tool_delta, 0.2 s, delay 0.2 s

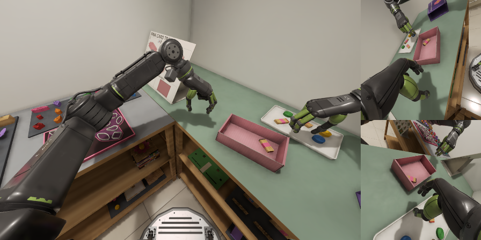R 440 324 275, 0 100 1, -97 0 25, 42, tips 15 18 124, 24 76 125, 7 76 125, -10 41 65, -22 39 59. L 74 306 369, 2 100 -2, -99 2 13, 56, tips 15 -11 125, 24 -82 125, 7 -83 125, -10 -40 66, -22 -39 60. Base. Head 0 45. Camera 1203, 0 71 71, 100 0 0

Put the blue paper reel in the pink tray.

R469418506501500530508t500496500i500504500m500504500r500499501l500500501 L500500500500500500499t500500500i500500500m500500500r500500500l500500499 B500500500
